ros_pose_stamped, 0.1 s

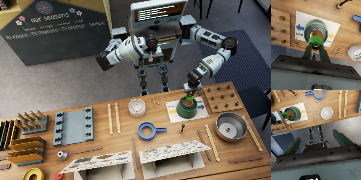R 357 -78 494, 0 0 -100, 0 -100 0, 110. L 455 176 212, 0 1 -100, 1 -100 -1, 25. Base. Camera 1189 -226 1469, -56 2 -83, 15 98 -8
right_pose: {position: {x: 0.3569, y: -0.0777, z: 0.4945}, orientation: {x: -1.000, y: 0.000, z: 0.000, w: 0.001}}
right_gripper: {position: 0.1100}
left_pose: {position: {x: 0.4547, y: 0.1759, z: 0.2118}, orientation: {x: -1.000, y: -0.006, z: 0.001, w: 0.003}}
left_gripper: {position: 0.0252}
base: {forward: 0.0000, left: 0.0000, turn_left: 0.000}

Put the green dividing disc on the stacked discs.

right_pose: {position: {x: 0.3568, y: -0.0778, z: 0.4947}, orientation: {x: -1.000, y: 0.000, z: 0.000, w: 0.001}}
left_pose: {position: {x: 0.4547, y: 0.1759, z: 0.1948}, orientation: {x: -1.000, y: -0.007, z: 0.000, w: 0.002}}
left_gripper: {position: 0.0211}
base: {forward: -0.0002, left: -0.0002, turn_left: 0.000}
